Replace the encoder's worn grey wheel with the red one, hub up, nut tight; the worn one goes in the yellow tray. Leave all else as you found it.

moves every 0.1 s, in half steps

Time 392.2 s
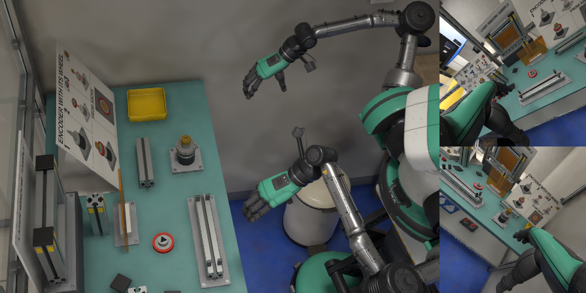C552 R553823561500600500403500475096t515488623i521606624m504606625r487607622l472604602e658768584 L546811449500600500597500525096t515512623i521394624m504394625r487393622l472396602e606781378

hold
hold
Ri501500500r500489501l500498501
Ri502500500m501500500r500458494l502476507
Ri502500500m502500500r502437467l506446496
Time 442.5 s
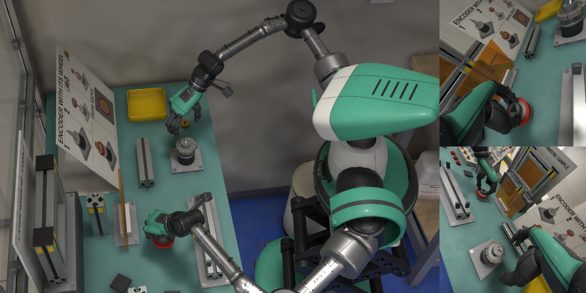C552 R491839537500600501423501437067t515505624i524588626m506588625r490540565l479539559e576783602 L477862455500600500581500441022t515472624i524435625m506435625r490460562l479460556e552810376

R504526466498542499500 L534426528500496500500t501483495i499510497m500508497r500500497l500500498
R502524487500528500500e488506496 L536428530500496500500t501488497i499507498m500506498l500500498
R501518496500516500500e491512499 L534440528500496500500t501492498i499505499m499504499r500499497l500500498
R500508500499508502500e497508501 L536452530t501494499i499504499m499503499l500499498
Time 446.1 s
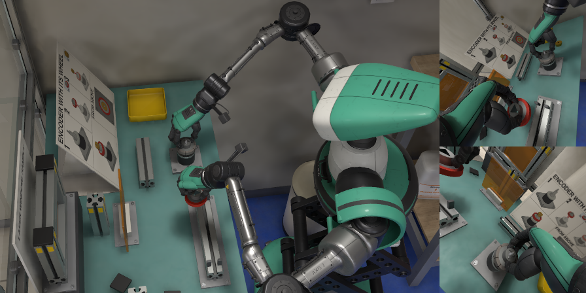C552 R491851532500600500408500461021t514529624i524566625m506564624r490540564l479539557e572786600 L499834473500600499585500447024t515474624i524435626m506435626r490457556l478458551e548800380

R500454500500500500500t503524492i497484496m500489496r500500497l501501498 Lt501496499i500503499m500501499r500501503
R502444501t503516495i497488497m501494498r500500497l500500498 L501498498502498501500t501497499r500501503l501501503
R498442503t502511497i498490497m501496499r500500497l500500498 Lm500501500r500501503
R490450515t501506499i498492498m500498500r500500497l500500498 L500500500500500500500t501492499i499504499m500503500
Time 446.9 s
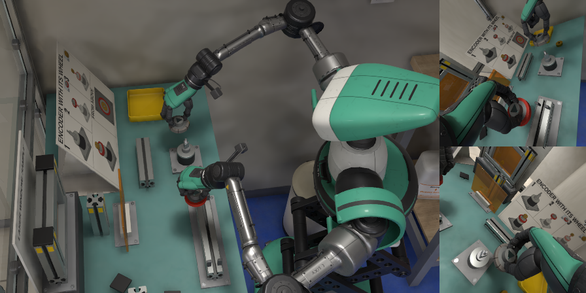C552 R485836541500600500408500461023t515527624i525566626m506563625r491541558l479541552e575784601 L499834473500600500585500447023t516473624i524435626m507435626r490458559l479460554e548800380

R442522591i499496499r499501501l500500501 Lt501494499i499505499m499503499r500499498l500499499
R443532589t501505499i499495499m500499500r500500502l500500502 Lt501495499i499503499m500501499r500499500
R443536589t501510498i499493498m500497499r500500501l500500501e477514491 Lt500496499m500501500r500500501l500500501
R443536589t501515496i499491497m500495498r500501499l500500499e470512487 Lt500496499i499503499r500501502l501501502
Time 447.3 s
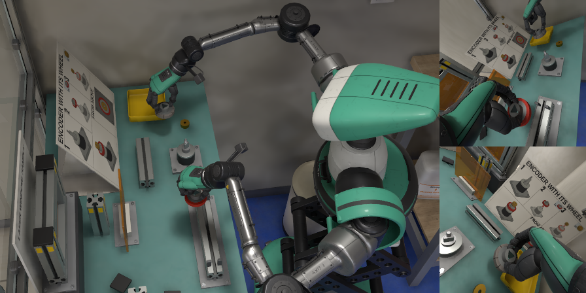C552 R472842561501600500408500461024t515526624i524566626m506564625r490542559l478541553e571788601 L499834473500600500585500447024t516474625i524435626m506435625r490457558l478459552e548800380

R444536588t501514497r500501498l500501498e467516482 Lr500501503l501501503
R445538586t502513497m500496499r500501497e459526479 Lt501494499
R446534582i498491498e455528474 Lt501493499m500502499l500500501
R455532568t502511497m500497499e456528472 Lt501492499i500504499r500500499l500500499
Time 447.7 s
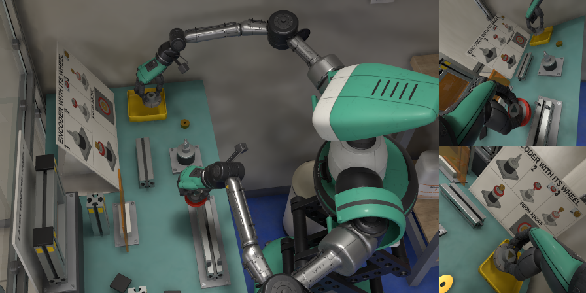C552 R460850579501600500408500461022t514527624i525565625m506563625r490543557l478542552e563792596 L499834473500600500585500447024t516475624i524435626m506435626r490458561l479460555e548800380

R470530547t502510498i498492498m500498499l500500499e467526477 Lt500494499r500500498
R485526526t502508498i499493498m500499499e483518486 Lt500495499
R495520511t501506499i499494499m500499500e492510494 Lt500496499i499503499m500501499
R499510502t501505499r500500501l501500501 Lt500497499r500500501l500500501
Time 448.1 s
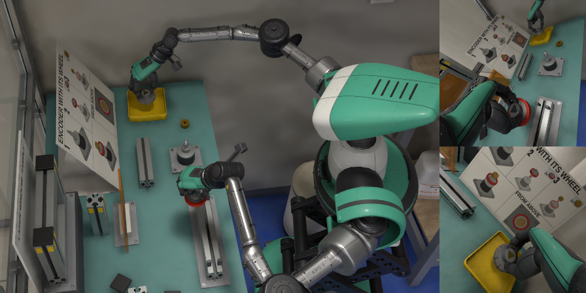C552 R455857589500600500408500461023t514527624i524566626m506563625r490543556l478542551e558796592 L499834473500600500585500447024t516475625i524435626m506435625r490459559l478460554e548800380

R501504498m500499500 Lm500501500r500500502
Rt501504499i499495498m501500500r500499502l501499502 Lt501493499m500502500
Rt501503500m500501500r500499502l500499502 Lt501489498i499505499m500504499r499500500
Ri499496499r500499503l500499503 Lt502485496i499507498m500506498r500500498l501499498
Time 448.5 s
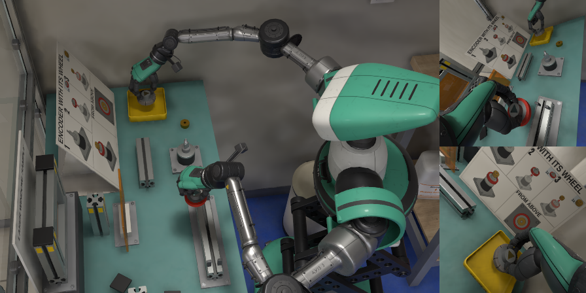C552 R455857588500600500408500461024t514525624i524565625m506564625r490542558l478541553e558797592 L499834473500600500585500447024t515474624i524435626m506435626r490459561l478460555e548800380

R500504500t501506499i499495499m500499500 Lt501489497m500505498
R500514500t502508498m500498499r499500500l501500500 Lt501492499i499506499m500504499r500499497
R501526498t501506499 Lt501494499i499505499m500503499l500499498
R501534498t501505499i499495499m500499500r500500499 Lt501494499m500502499l500500499
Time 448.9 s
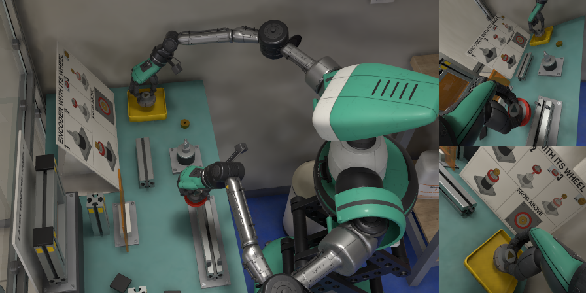C552 R455861589500600500408500461024t515526624i524565626m506564625r490542560l479540554e558798592 L499834473500600500585500447023t516474625i524435626m506435626r490458558l479459553e548800380

R500536500 Lt500495499i500503499r500500501
R500532500t501505499 Lt500496499m500501500l500501502
R500524500t501504499i500496499m500500499r500500501l500500501 Lt500497499r500501502
R500516500t501503500 Lr500501503l501501503
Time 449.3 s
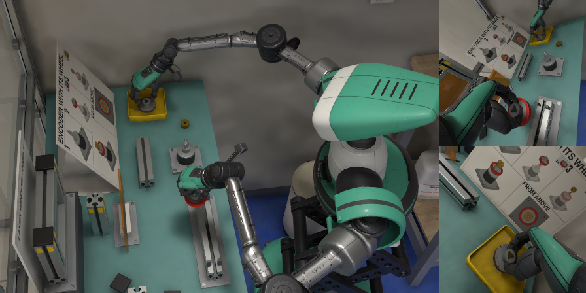C552 R455868588500600500408500461024t515525624i524565626m506564625r490542560l479540554e557801592 L499834473500600500585500447024t515475625i524435626m506435626r490458559l478459554e548800380

R500508500i500497499m500501500r500499502l500499502 Lt500497499i499502499
Rt501506499i499496499m500499500 Lt501495499i499503499r500500502
Rl501500500 Lt501492499m500502499
Rt501504499m500499500r500501499 Lt501488498i499506499m500504498r500500498l500499499
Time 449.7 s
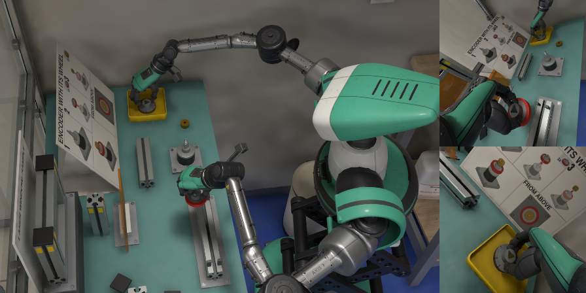C552 R455868588500600500408500461024t515526625i524565626m506564625r490541561l479540556e557802591 L499834473500600500585500447024t516474624i524435625m506435626r490459562l479460556e548800380

Lt501486497i499507499m500506498l500500498
Rt501502500i500498500r499500500 L499498504t501490498i499506499m500504499r500500497l500500498
R500498500t500501500i500499500r500499501 L498498520500498500500t500493499m500503499r500499497l500499498
R502490501500498500500t500499500i500501500m500501500 L493500541500496500500t500495499i499504499
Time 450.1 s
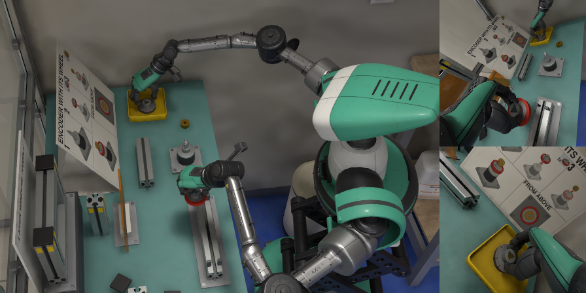C552 R455868588500600500408500461024t514525625i524566626m506564625r490541561l479540555e557802591 L499834475500600500585500447023t516474625i524435626m506435626r490459558l479460553e547800381

R502474501500496500500t500498500i500502500m500502500 L489502565500494500500t500496499m500502499r500499500
R503460499499488502500t500498500i500502500m500503500 L488502584500492500500t501496499i500503499m500501499r500500502l500501501
R510452492499470502500t500497500i500503500m500503500 L486502597500492500500t501497499l501501502e453488589
R527458485500452500500t501493500i500508499m500509500r500500502l500500502 L485502602502492501500i500502499r500501503l501501503
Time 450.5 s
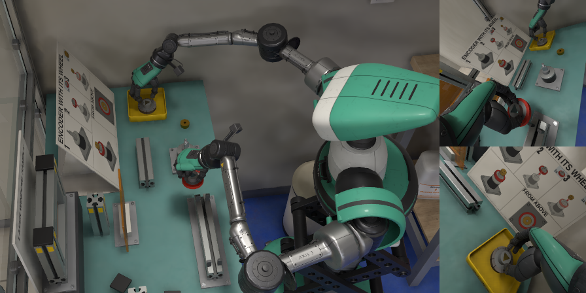C552 R456861588499600500413499451029t514523625i524568626m506567625r490541561l479540555e557800592 L496835492501600500588499452024t516475625i524436626m506435625r490458559l478460554e538799396

R552472470501438498500t501489500i500513499m500513500l500499503e510492510 L484500603502490501500
R573488461499430497500t501485500i499516500m500517501r500500502e522494518 L484502603502490501500t500493499i499503499
R585494454498424499500t500488500i499513500m500514500r500500502l500500502e527498521 L484502603502490501500t501489498i499505499m500503499r500500499
R587498451498422499500r500500502l500500502e522502518 L485502599501492503500t501485496i499507498m500506498r500500497l500500498
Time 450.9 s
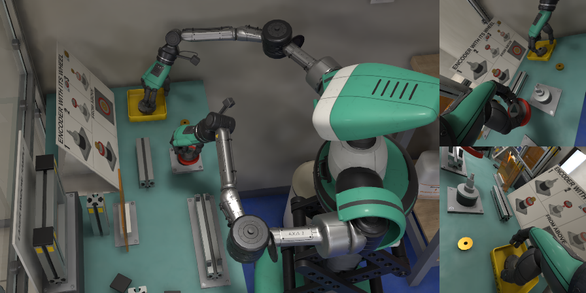C552 R469858580499600500446500416062t515508625i524585626m506585626r490540564l479539558e561799595 L493836513501600500591499458024t516474624i524435626m506435625r490459561l479460556e531797418

R589500450498422499500r500500502e521500515 L485502592501492503500t501488497m500505499
R582506455499424497500 L488504577502492501500t501491498i499507498r500499497l500500498
R567512464499434497500 L492506553t500492499i499506499m500504499l500499498
R548522473499444497500 L494510530t500494499i499505499m500503499
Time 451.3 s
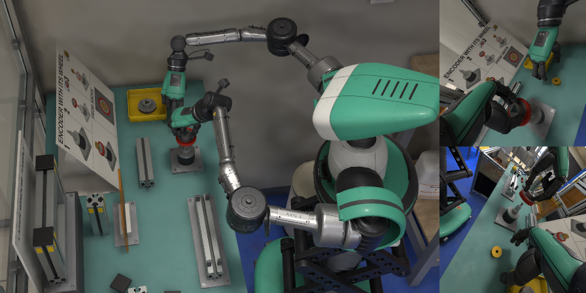C552 R485859571499600500496500400068t515505625i523588625m506588625r490540566l478539559e565800598 L491837530500600500593500462023t516474625i524436626m506435626r490458558l479460553e531797436

R526534484499454497500 L496510512t500495499i499504499m500502499
R507536493501466498500 L499508502t501496499i499503499m500501500r499500501l500500501
R501528498500478500500 Lt501496499r499501502l500501502
R500514500500488500500 Lt501497499i500502499r500501503l501501503
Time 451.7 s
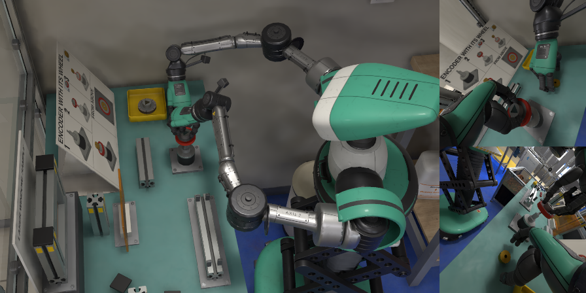C552 R488865569499600500522500402068t515505625i523588625m506588625r490540566l478539560e560802595 L490839531500600500593500462024t516475625i524435626m506435626r490458558l478459553e532798437

Lt500497499r500501503
Lr500500503l501500502
Lt500493499i499503500m500502499
Lt501489498i499505499m500504498r500500499l500500499
